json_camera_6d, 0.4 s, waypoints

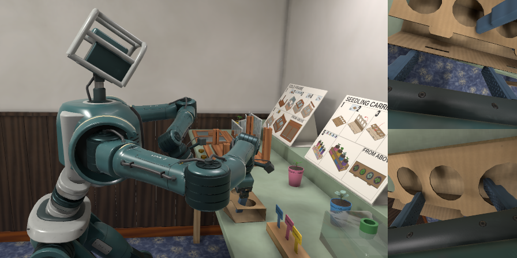R 128 214 978, -10 81 58, 22 59 -78, 102. L 45 196 1046, 59 76 28, 18 21 -96, 110. Base. Camera 459, 2 -97 -22
{"right": {"position": [0.128, 0.214, 0.978], "rotation": [0.971, -0.048, 0.235, 0.217, 0.589, -0.779], "gripper": 0.102}, "left": {"position": [0.045, 0.196, 1.046], "rotation": [0.785, -0.619, 0.010, 0.180, 0.214, -0.960], "gripper": 0.110}, "base": [0.000, 0.000, 0.000]}

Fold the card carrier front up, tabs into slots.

{"right": {"position": [0.128, 0.228, 0.981], "rotation": [0.969, -0.057, 0.241, 0.228, 0.588, -0.776], "gripper": 0.105}, "left": {"position": [0.071, 0.189, 1.048], "rotation": [0.732, -0.680, -0.030, 0.164, 0.218, -0.962], "gripper": 0.110}, "base": [0.000, 0.000, 0.000]}
